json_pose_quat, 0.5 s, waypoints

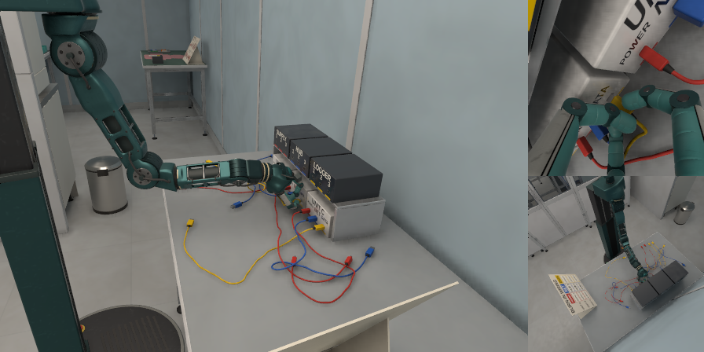R 627 -218 27, 64 -15 -75, -74 13 -66, 17, tips 0 14 120, 15 8 138, -16 9 138. Base. Camera -24 -1034 596, 48 77 -42, 85 -52 3
{"arm": {"position": [0.627, -0.218, 0.027], "rotation": [0.215, -0.597, 0.721, -0.279], "gripper": 0.017, "thumb": [0.000, 0.014, 0.120], "index": [0.015, 0.008, 0.138], "middle": [-0.016, 0.009, 0.138]}, "base": [0.000, 0.000, 0.000]}

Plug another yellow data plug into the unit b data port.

{"arm": {"position": [0.642, -0.220, 0.029], "rotation": [0.220, -0.595, 0.717, -0.289], "thumb": [0.000, 0.013, 0.124], "index": [-0.017, -0.010, 0.104], "middle": [0.015, -0.009, 0.105]}}
